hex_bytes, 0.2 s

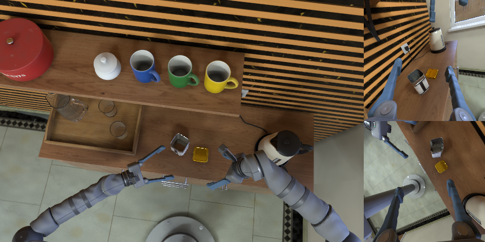R 154 1080 107, -36 93 2, 48 16 86, 124. L -55 1185 152, 90 20 39, 27 45 -85, 124. Camera 1405, 1 96 27, 100 -1 0

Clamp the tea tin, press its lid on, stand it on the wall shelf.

7C79309F58338896F20E768F8248BF9DD7505DB000
